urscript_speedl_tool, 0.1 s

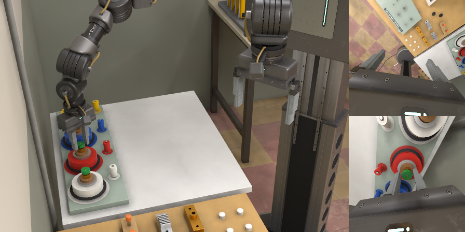R -322 939 1299, 0 100 1, -70 0 -72, 33. L 173 573 903, 0 100 0, -80 0 60, 110. Base. Camera 1041, -1 54 84, 100 3 0

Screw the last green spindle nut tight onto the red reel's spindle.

speedl(in_tool([-0.003, 0.006, 0.000, 0.00, 0.00, -0.10]), a=5) # right
rq_move(178) # right
speedl(in_tool([0.000, 0.000, 0.000, 0.00, 0.00, 0.00]), a=5) # left
rq_move(0) # left
set_base([0.000, 0.000, 0.00])
